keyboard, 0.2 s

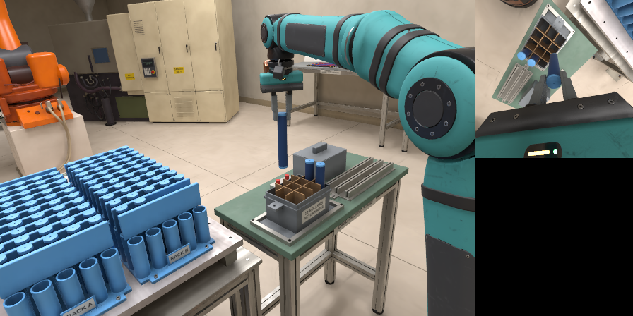R 107 249 887, 0 100 0, -100 0 -5, 26. Camera 536, -3 38 92, 100 8 0

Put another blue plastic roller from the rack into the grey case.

> d28 f15 w16 e4 x26
